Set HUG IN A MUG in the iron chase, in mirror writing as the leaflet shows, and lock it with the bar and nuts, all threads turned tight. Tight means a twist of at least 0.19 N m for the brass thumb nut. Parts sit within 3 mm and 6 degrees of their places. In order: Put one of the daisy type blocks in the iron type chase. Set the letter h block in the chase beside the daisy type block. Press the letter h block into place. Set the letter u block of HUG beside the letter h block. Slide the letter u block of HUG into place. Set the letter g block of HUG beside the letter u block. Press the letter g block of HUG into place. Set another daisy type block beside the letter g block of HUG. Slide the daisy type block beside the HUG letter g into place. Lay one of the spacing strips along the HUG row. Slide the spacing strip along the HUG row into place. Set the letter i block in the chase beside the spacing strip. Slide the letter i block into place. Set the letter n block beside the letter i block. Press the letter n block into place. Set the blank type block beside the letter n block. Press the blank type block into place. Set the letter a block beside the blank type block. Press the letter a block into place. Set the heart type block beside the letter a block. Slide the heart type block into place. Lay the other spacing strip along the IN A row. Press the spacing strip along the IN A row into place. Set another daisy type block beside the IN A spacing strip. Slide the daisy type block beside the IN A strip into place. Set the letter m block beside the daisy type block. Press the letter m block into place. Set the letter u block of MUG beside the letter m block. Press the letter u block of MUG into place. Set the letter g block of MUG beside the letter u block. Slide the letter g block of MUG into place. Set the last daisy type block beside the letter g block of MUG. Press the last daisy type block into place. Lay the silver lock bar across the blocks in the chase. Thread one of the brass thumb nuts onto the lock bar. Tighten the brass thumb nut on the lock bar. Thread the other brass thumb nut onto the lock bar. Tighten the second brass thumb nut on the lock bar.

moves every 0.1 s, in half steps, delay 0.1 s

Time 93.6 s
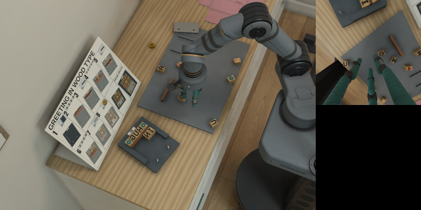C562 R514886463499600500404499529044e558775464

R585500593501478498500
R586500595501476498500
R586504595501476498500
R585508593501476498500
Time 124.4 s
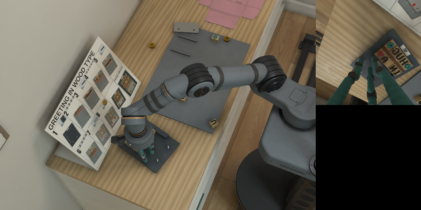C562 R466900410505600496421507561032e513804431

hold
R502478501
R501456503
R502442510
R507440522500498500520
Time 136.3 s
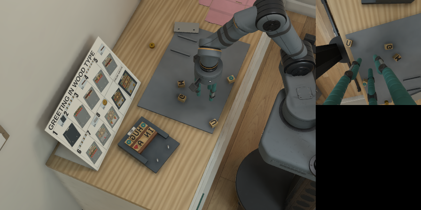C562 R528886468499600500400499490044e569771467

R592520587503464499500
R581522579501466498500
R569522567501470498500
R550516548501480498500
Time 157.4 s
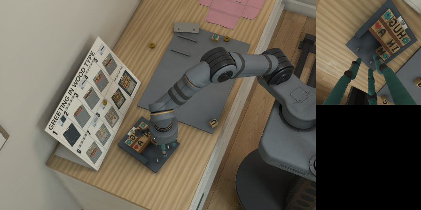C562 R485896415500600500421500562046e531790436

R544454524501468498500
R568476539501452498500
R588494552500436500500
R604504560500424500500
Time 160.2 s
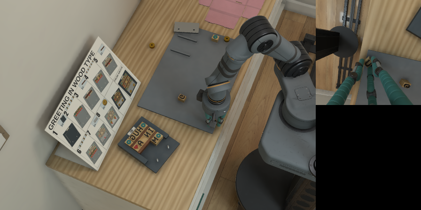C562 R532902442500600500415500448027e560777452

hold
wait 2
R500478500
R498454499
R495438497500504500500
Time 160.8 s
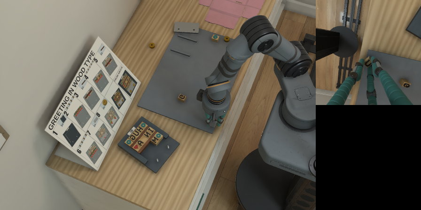C562 R532900442500600500415500448027e561775453

R484434492501510498500
R462450483501522498500
R436472472501538498500
R413490460500552500500
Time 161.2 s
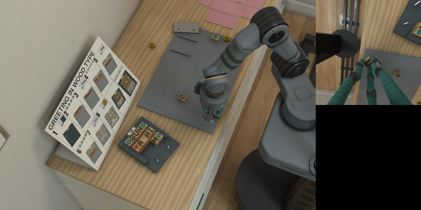C562 R528887440500600500410500456027e566771455

R398498453500560500500
R392504452500564500500
R390508451501566503500
R389516450500566504500e421550462
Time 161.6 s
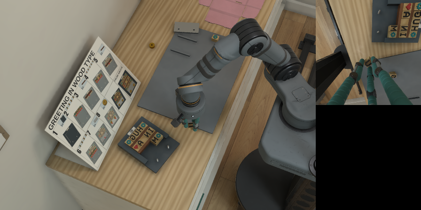C562 R507886431502600500400502498027e549777448

R393522450500564504500e421560462
R402526455501558503500e425556462
R416526462500550504500
R439520474500536504500
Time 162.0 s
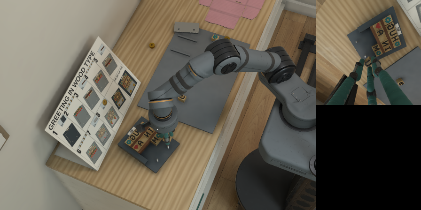C562 R484890420502600500411502545027e531789439

R463510485500522504500
R483502494
R496500498499502502500
hold
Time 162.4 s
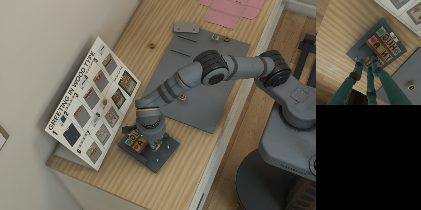C562 R474893417500600500421500561027e524794435

R500500500
R500502500500500500500
R500510500500502500500
R500520500500504500500
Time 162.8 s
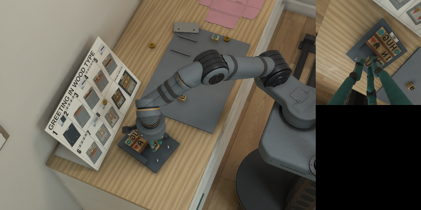C562 R474893416500600500421500562027e524794436

R500528500
R500530500
R500524500
R501514503
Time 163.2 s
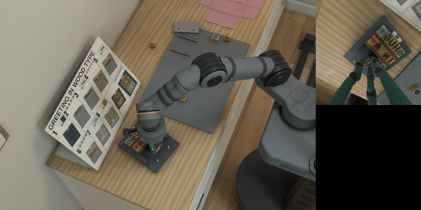C562 R474899416500600500422500563027e523797435

R500506504
R500504504
R501502503
hold
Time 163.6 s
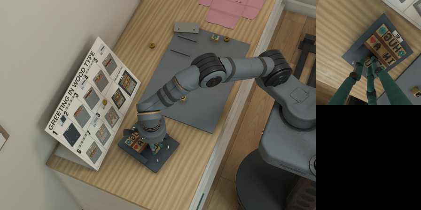C562 R474901417500600500422500563027e522798435

hold
R500500500500500500510
R500500500500500500505
hold
hold
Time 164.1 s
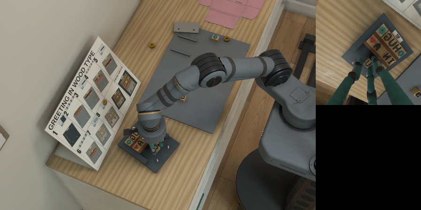C562 R474901417500600500422500563032e522798435

R500494500
R500484500500498500500
R508478493500496500500
R520482483
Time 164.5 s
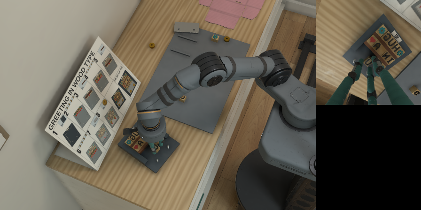C562 R475898417500600500422500562032e523797436

R534492472500500500514
R544498462
R541506463
R529516474
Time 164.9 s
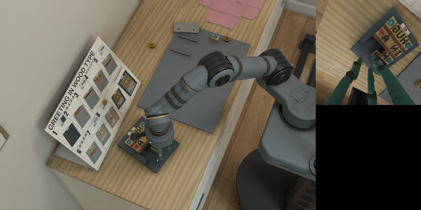C562 R482897410499600500421500562043e528793433

R514520489501500498500
R501518498
R493510505
R487504512
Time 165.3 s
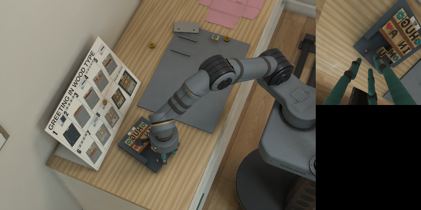C562 R485901408500600500421500562046e529794431

R484500514
R481500515
R485500512
R489500508
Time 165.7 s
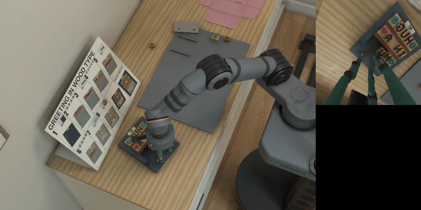C562 R481901411500600500421500562046e526795432

R496500503
R504500496
R507500495
hold
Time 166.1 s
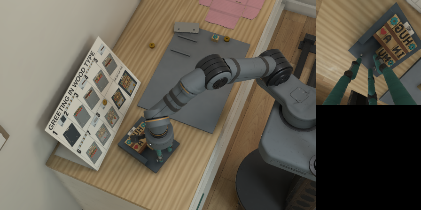C562 R481901411500600500421500562046e526795432

hold
R500500500
hold
R501488498
R500468500
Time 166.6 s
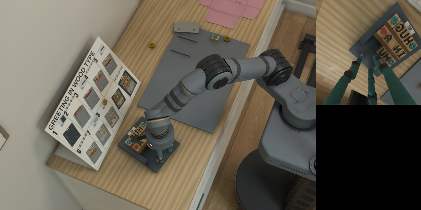C562 R482901411500600500421500562046e526795432

R501448503500496500500
R503438508500488500500
R508444520500470500500
R514464534501446498500
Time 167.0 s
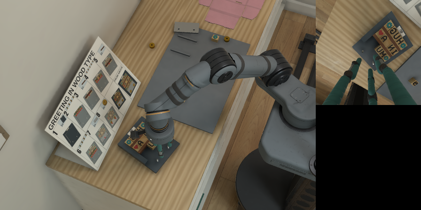C562 R482889412499600500417499556046e529790434

R518484549501424498500
R518496561500406500500
R521500569500396500500
R525498571500392500500
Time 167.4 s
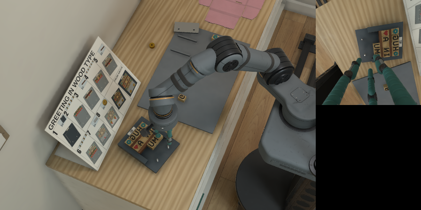C562 R486886424499600500400499497046e534784441

R523500570501390498500e526490542
R523500570501390498500e524492541
R523500570500392500500e524490541
R524500568500392500500e523488539
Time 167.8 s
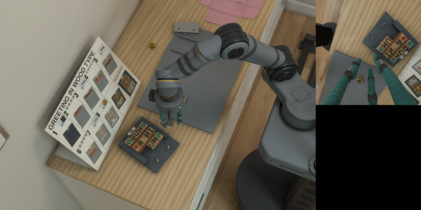C562 R491885439499600500435500424046e540781450

R524502568501392498500e519494537
R521504569501390498500
R523512570500390500500
R523518570500392500500
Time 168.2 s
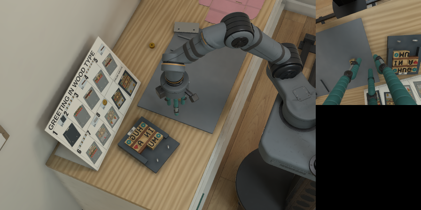C562 R496886455500600500513500401046e545780459

R522522567502398501500
R519524559502408501500
R515520546501428498500
R510514530501454498500
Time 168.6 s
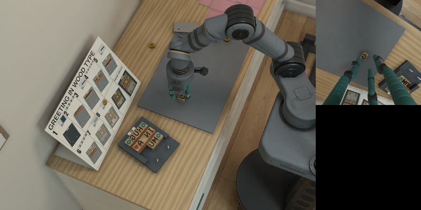C562 R501891468500600500576500435046e547780466

R503508515502474501500
R502502505
hold
hold
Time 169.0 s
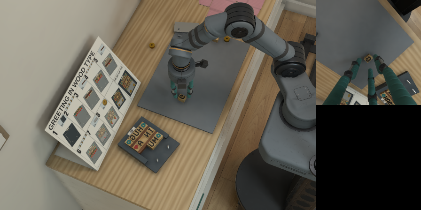C562 R502892472500600500586500449046e547781469

hold
R500512500
R500526500500498500500
R499536502
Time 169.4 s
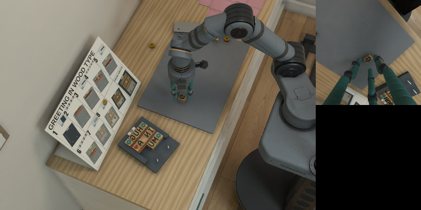C562 R502894471500600500586500449046e547781469

R499536502500498500490
R500528500
R500516500
R500508500
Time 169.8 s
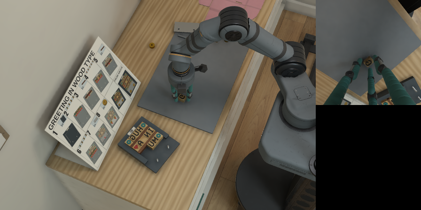C562 R502901472500600500587500451037e543785469

hold
hold
R500498500500500500485
hold
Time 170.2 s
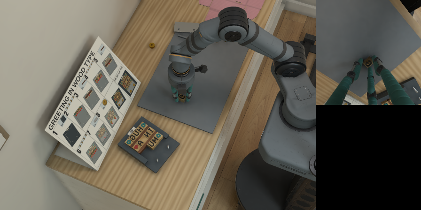C562 R502902472500600500587500451036e543785469

R500500500
hold
hold
hold
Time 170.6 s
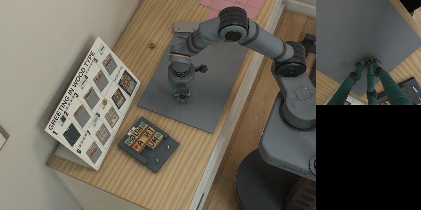C562 R502902472500600500587500451027e543785469

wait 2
R500478500
R499454497500502500500
R498438495500508500500
R494436490500516500500
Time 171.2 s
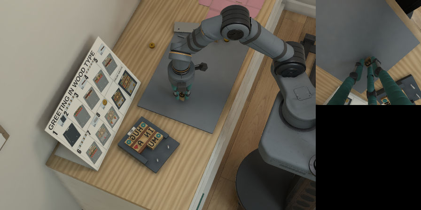C562 R502897471500600500587500450027e545782469

R488452476499538497500
R480472461499562497500
R470488444501584498500e481508470
R466496435500600500500
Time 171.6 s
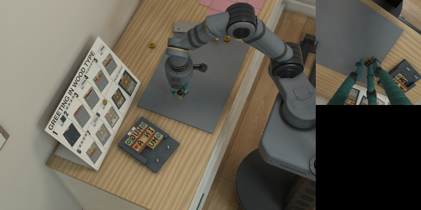C562 R499886466500600500569500427027e547778466

R466500431500608500500
R466502431499610502500
R463502432499610502500
R464500430500610500500
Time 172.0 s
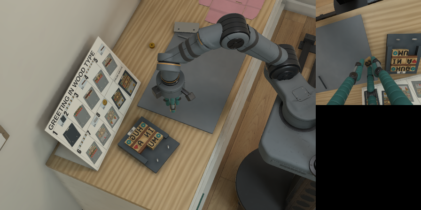C562 R492886452501600500496500400027e541781457

R466500431500610500500
R464500430501612503500
R466502431499612502500e473522461
R466508431500610500500e471530460
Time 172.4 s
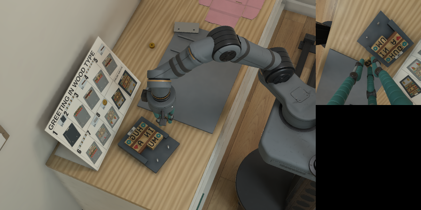C562 R483886436500600500422501437027e533784448

R466516431500610500500
R465522433499608502500
R466524438501598503500
R473522448501584503500
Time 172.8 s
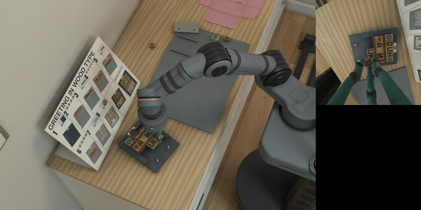C562 R476889421501600500401501516027e526790438

R481516463499560502500
R489510478499536502500
R496504491499518502500
hold
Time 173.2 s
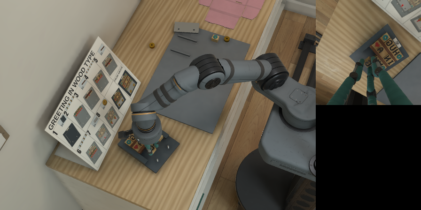C562 R471892412500600500420500560027e521795432

hold
hold
R500510500501496498500
R500522500
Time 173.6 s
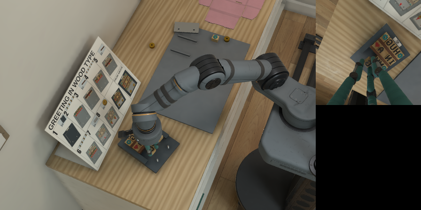C562 R471893412500600500421500562027e521795432

R498530499500498500500
R500530500
R502524501
R501514503
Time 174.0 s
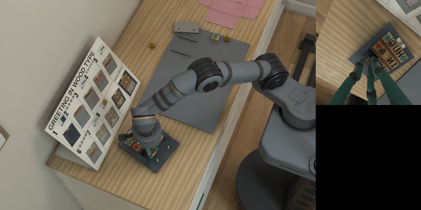C562 R471898412500600500420500560027e519798431

R502508505
hold
hold
hold
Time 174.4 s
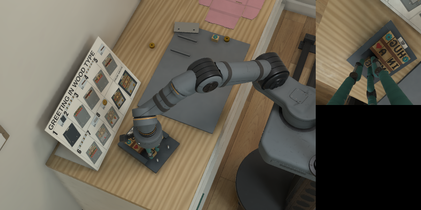C562 R471901413500600500420500560027e519799432

R500500500500500500510
R500500500500500500505
hold
hold
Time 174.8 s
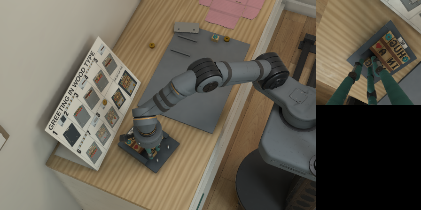C562 R471901413500600500420500560034e519799432

R500498500
R500490500500502500500
R503480499500504500500
R513480491
